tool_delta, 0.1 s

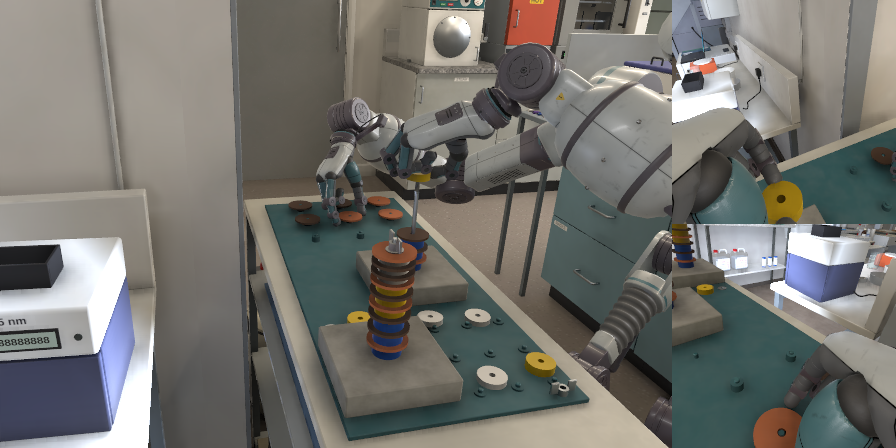R 44 477 1202, 31 91 -29, -68 -1 -73, 43, tips 21 14 153, 21 102 155, 9 54 92. L 150 292 911, -9 90 42, 99 4 13, 21, tips 24 -29 133, 25 -86 136, 8 -54 85. Camera 506, 1 39 92, 100 -3 0

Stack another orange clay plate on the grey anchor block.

R500500500500500500501t500500500i500500500m500500500 L500500500500500500497t500499499i500503499m500500499
